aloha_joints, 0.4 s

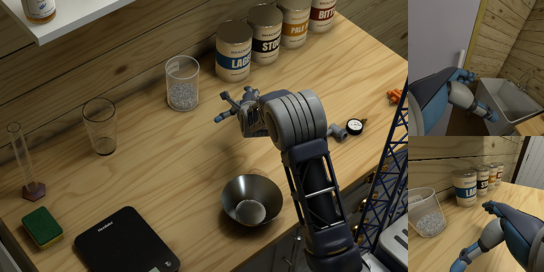R joints 103 37 -9 109 14 -20 60, -16 -730 989, 21 -70 -68, -97 -25 -5, 81, tips 12 -31 89, 18 110 90, 3 110 91, -11 111 88. L joints 8 0 -1 127 97 55 -50, 624 4 1231, 4 -93 -37, -100 -3 -4, 81, tips 13 10 103, 18 -89 104, 3 -89 105, -11 -90 102. Torso joints 549. Camera 810 179 2310, -41 -50 -76, -78 62 1
[0.133, -0.002, -0.013, 2.223, 1.693, 0.953, -0.875, 1.00, 0.013, 0.010, 0.103, 0.018, -0.089, 0.104, 0.003, -0.089, 0.105, -0.011, -0.090, 0.102, 1.799, 0.645, -0.158, 1.903, 0.241, -0.357, 1.048, 1.00, 0.012, -0.031, 0.089, 0.018, 0.110, 0.090, 0.003, 0.110, 0.091, -0.011, 0.111, 0.088, 0.549]

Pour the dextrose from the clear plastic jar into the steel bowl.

[0.133, -0.001, -0.013, 2.224, 1.694, 0.952, -0.877, 1.00, 0.013, 0.010, 0.103, 0.018, -0.089, 0.104, 0.003, -0.089, 0.105, -0.011, -0.090, 0.102, 1.821, 0.766, -0.177, 1.816, -0.021, -0.626, 1.407, 1.00, 0.012, -0.031, 0.089, 0.018, 0.111, 0.089, 0.003, 0.111, 0.091, -0.011, 0.111, 0.088, 0.549]
